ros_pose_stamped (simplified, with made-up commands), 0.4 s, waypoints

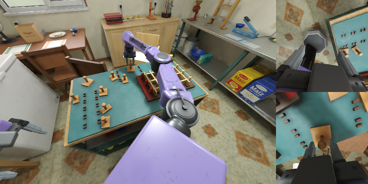R 577 -575 78, 0 0 -100, 72 70 0, 42. L 370 110 250, 0 0 -100, 48 -88 0, 94. Base. Head -52 52. Camera 97 -60 560, 38 -49 -78, -79 -61 0
right_pose: {position: {x: 0.5773, y: -0.5753, z: 0.0784}, orientation: {x: -0.390, y: -0.921, z: 0.002, w: 0.000}}
right_gripper: {position: 0.0420}
left_pose: {position: {x: 0.3703, y: 0.1101, z: 0.2504}, orientation: {x: -0.969, y: -0.248, z: 0.000, w: 0.000}}
left_gripper: {position: 0.0940}
base: {forward: 0.0000, left: 0.0000, turn_left: 0.000}
head: {pan: -0.914, tilt: 0.901}

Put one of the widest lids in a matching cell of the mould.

right_pose: {position: {x: 0.5764, y: -0.5747, z: 0.0727}, orientation: {x: -0.390, y: -0.921, z: 0.001, w: -0.001}}
right_gripper: {position: 0.0020}
left_pose: {position: {x: 0.3700, y: 0.1104, z: 0.2505}, orientation: {x: -0.969, y: -0.248, z: 0.000, w: 0.000}}
